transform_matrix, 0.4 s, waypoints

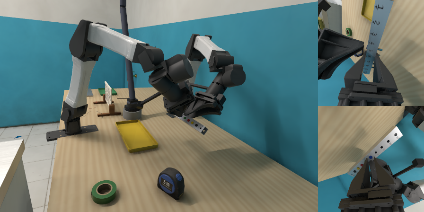R 358 26 153, -6 79 -62, -81 33 49, 17. L 368 64 145, 8 -66 -75, -5 75 -66, 25. Camera 828 -361 384, -80 51 -33, 51 85 8
right matrix: -0.588 -0.806 -0.058 0.358 -0.525 0.327 0.786 0.026 -0.615 0.493 -0.616 0.153; gripper: 0.017
left matrix: -0.995 -0.053 0.079 0.368 -0.092 0.746 -0.659 0.064 -0.024 -0.663 -0.748 0.145; gripper: 0.025

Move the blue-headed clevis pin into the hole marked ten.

right matrix: -0.591 -0.804 -0.057 0.357 -0.521 0.327 0.788 0.029 -0.615 0.496 -0.613 0.152
left matrix: -0.995 -0.054 0.079 0.368 -0.093 0.746 -0.659 0.065 -0.023 -0.663 -0.748 0.145; gripper: 0.015
